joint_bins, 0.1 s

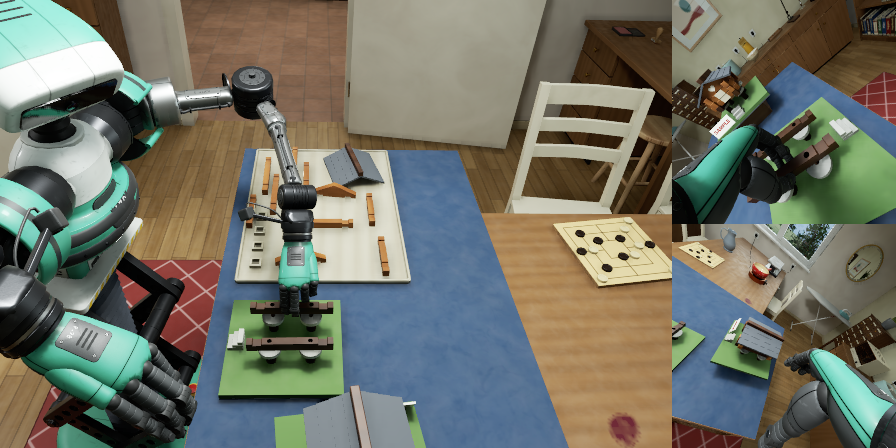R joints -2 86 54 105 90 -100 12, 378 -461 400, 0 0 -100, 100 0 0, 96, tips 15 -12 123, 21 106 124, 4 106 125, -13 107 122, -28 104 102. L joints 97 31 -104 98 104 -39 -23, 460 -45 97, 3 -3 -100, -15 99 -4, 11, tips 15 -34 124, 24 -60 125, 6 -60 125, -10 -42 56, -22 -41 52. Torso joints 288. Base. Camera 621 -741 915, -8 76 -64, 99 13 3

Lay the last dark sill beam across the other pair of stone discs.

128 128 128 128 128 128 128 255 128 128 128 128 128 128 128 128 128 128 128 128 128 128 128 128 128 128 128 128 128 128 0 128 128 128 128 128 128 128 128 128 128 128 128 128 128 128 128 128 128 128
